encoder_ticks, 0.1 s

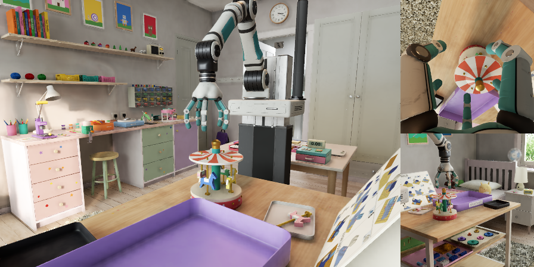R joints -5 28 102 0 51 -56, 575 48 252, 0 -1 -100, 47 88 -1, 119, tips 0 -71 147, 63 -20 147, 39 53 147, -39 53 147, -63 -20 147. Torso joints 702. Base. Camera 1311 545 362, -80 -58 -16, -58 81 -1
1988,2364,3210,2043,2628,1408,119,0,-71,147,63,-20,147,39,53,147,-39,53,147,-63,-20,147,702,0,0,2048

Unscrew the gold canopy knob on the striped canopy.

1960,2400,3158,2052,2642,1526,101,0,-63,147,52,-17,147,32,44,147,-32,44,147,-53,-17,147,702,0,0,2048
